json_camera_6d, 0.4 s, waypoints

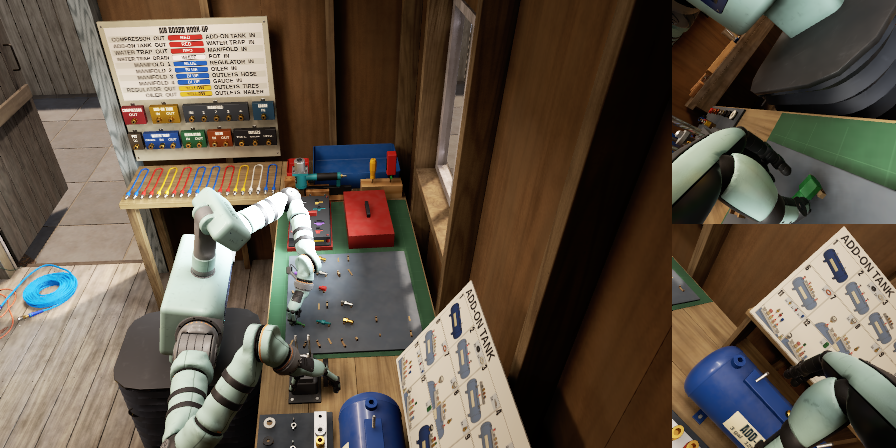R -51 373 1169, 2 80 60, 100 -5 3, 81, tips 13 -10 103, 18 89 104, 3 90 105. L -139 327 1761, 2 80 60, 39 -56 73, 16, tips 13 -19 105, 13 -60 105, 5 -36 62. Base. Camera 1359, -2 -80 -60
{"right": {"position": [-0.051, 0.373, 1.169], "rotation": [-0.055, -0.602, 0.797, 0.998, -0.050, 0.031], "gripper": 0.081, "thumb": [0.013, -0.010, 0.103], "index": [0.018, 0.089, 0.104], "middle": [0.003, 0.090, 0.105]}, "left": {"position": [-0.139, 0.327, 1.761], "rotation": [-0.921, -0.216, 0.323, 0.388, -0.561, 0.731], "gripper": 0.016, "thumb": [0.013, -0.019, 0.105], "index": [0.013, -0.060, 0.105], "middle": [0.005, -0.036, 0.062]}, "base": [0.000, 0.000, 0.000]}

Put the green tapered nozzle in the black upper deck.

{"right": {"position": [-0.051, 0.373, 1.169], "rotation": [-0.055, -0.602, 0.797, 0.998, -0.050, 0.031], "gripper": 0.081, "thumb": [0.013, -0.010, 0.103], "index": [0.018, 0.089, 0.104], "middle": [0.003, 0.090, 0.105]}, "left": {"position": [-0.141, 0.340, 1.772], "rotation": [-0.921, -0.216, 0.323, 0.388, -0.562, 0.731], "gripper": 0.007, "thumb": [0.013, -0.026, 0.105], "index": [0.013, -0.053, 0.105], "middle": [0.005, -0.037, 0.063]}, "base": [0.000, 0.000, 0.000]}
